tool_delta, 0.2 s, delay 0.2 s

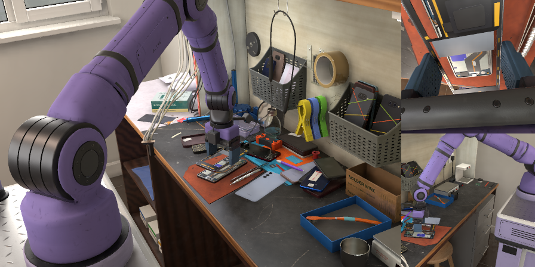R 9 692 1344, -3 100 1, 73 3 -69, 78. Camera 746, -4 42 91, 100 9 0

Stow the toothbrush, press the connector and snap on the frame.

R502497511500500501490
